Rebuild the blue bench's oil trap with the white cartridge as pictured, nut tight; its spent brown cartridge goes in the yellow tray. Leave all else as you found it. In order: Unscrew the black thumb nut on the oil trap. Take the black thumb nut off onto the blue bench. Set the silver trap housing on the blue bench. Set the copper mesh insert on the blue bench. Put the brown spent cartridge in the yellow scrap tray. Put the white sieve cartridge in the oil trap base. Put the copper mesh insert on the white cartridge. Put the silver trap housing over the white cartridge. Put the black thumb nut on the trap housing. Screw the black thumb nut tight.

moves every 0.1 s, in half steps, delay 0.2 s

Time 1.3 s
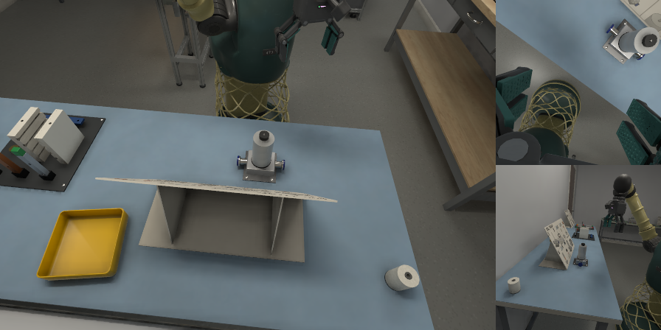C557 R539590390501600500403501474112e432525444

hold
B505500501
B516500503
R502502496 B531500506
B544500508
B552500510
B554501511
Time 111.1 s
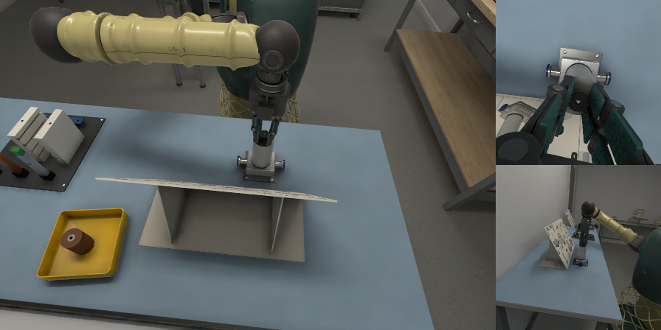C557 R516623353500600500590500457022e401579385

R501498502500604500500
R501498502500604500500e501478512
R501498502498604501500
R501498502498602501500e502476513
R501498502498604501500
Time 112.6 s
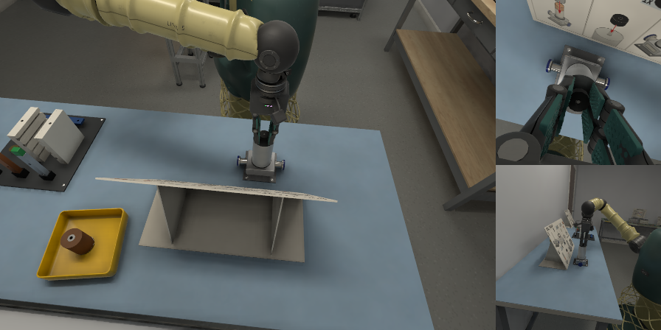C557 R516623353501600500407501537022e405557397

R503498500500608500500e519460523
R503498500500608500500
R503498500500608500500e524452530
R501498502500610500500e526452530
R501498502500600500500
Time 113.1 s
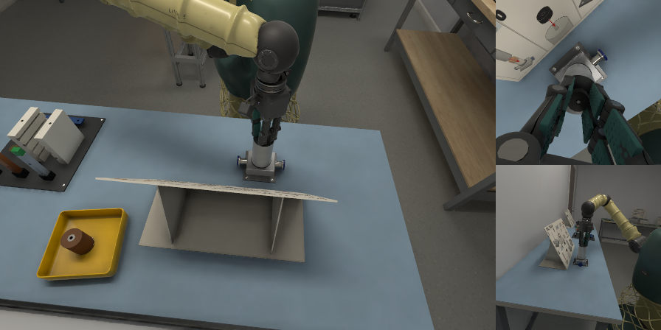C557 R516623353501600500484500599022e410544405

R500498500500560500500
R500498500501520502500
hold
hold
R503498500500500500515
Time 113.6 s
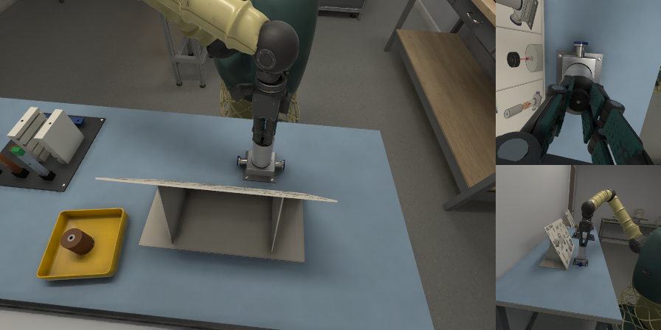C557 R516623353501600500532500595022e414537410

hold
hold
R500500500
R500500500500488500500
R500500500500448500500e483528483
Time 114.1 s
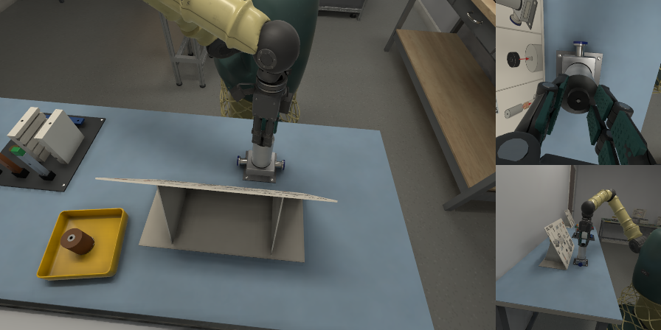C557 R517623353501600500532500595037e415537410

R501500502500406500500e472548468
R500502500500388500500e470556462
R500500500500386500500e473552465
R501500502500388500500e478548469
R501500502500392500500e483544473
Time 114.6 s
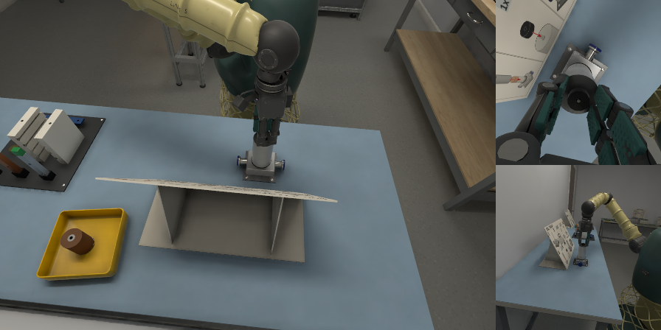C557 R516623353501600500454500589037e408548403

R500502500500392500500e486544473
R502500499500392500500e487540475
R501500502501392502500
R501500502501394502500e492534479
R501500502500392500500
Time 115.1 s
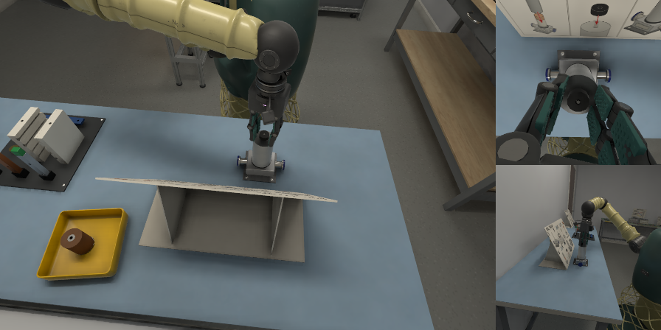C557 R516623353501600500401501516037e404559396

R500500500500392500500e490536480
R500500500500392500500
R502500499500396500500e494532482
R503500500500398500500
R501500502501396502500e497526485
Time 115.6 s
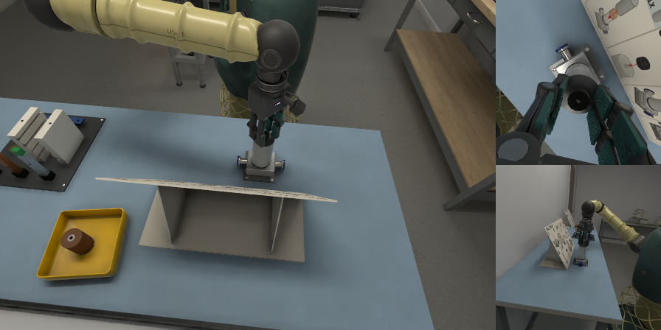C557 R516623353501600500434500425037e402568391

R500500500501396502500
R500500500500398500500e498526487
R501500502500398500500
R501500502500396500500e498526487
R503500500500398500500
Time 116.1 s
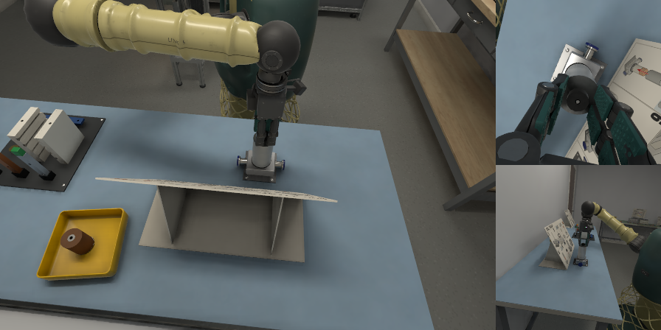C557 R516623353500600500535500406037e401575387

R500502500500398500500
R500500500500396500500e499524488
R501500502500396500500
R501500502501396502500e501522487
R500498500501398502500
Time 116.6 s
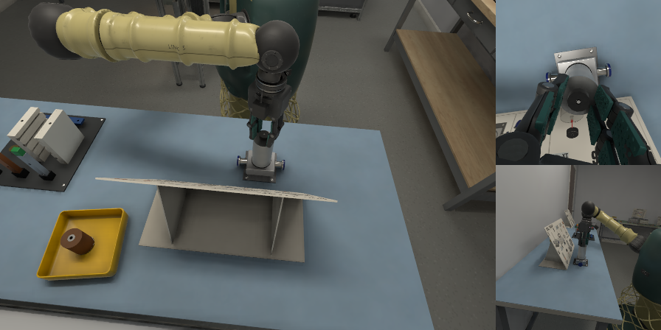C557 R516623353501600500597499477037e401581384

R502500499500412500500
R500500500500452500500
hold
hold
R503500500500502500477
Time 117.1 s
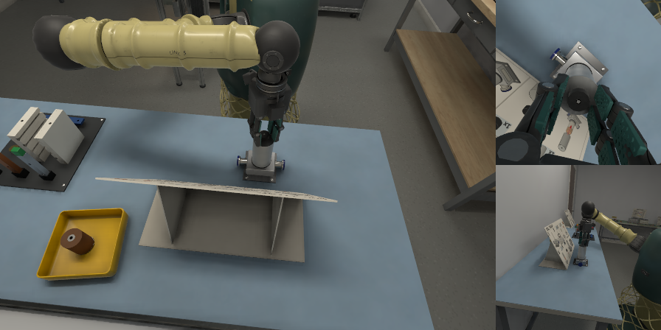C557 R516623353500600500593500535037e401584383

hold
R501498502500500500500
hold
R501498502500502500500
R501498502500534500500e500500500
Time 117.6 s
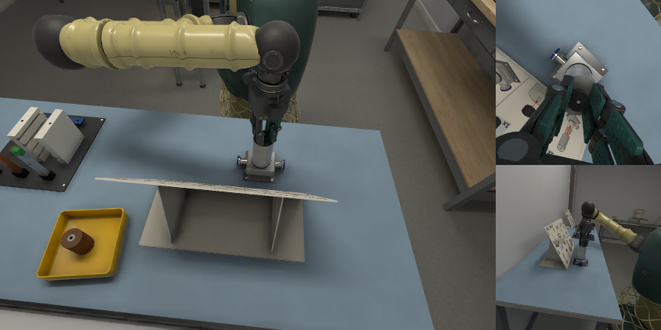C557 R516623353500600500594500535023e401584383

R501498502500576500500
R501498502500600500500
R501498502500604500500e500480510
R501498502500602500500
R501498502500602500500e500482510
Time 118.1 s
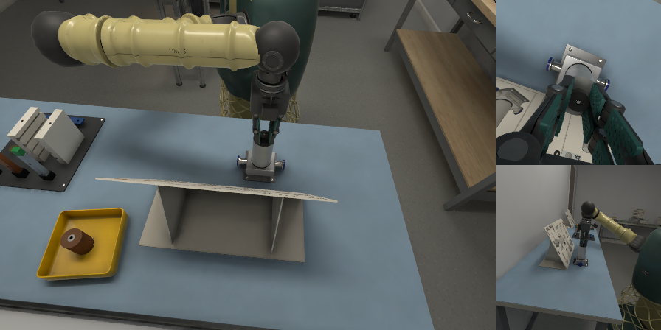C557 R516623353500600500598500479023e401580384

R501498502500604500500
R501498502500604500500e503478510
R501498502498604501500
R501498502498604501500e504476512
R503498500500604500500
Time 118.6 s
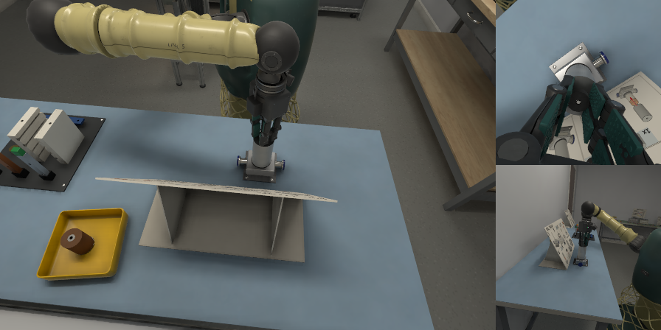C557 R516623353501600500538500407023e401574387

R503498500500602500500e504476512
R501498502500604500500
R501498502500604500500e503472515
R501498502498606501500
R503498500498606501500e508470514
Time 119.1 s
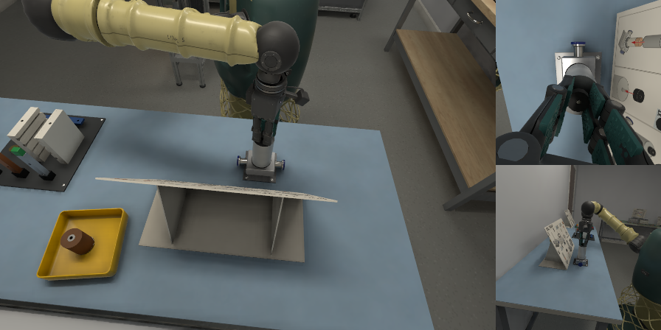C557 R516623353501600500436501423023e402567391

R503498500500608500500
R503498500500608500500e508468519
R503498500500608500500
R503498500500608500500e512464521
R503498500500608500500
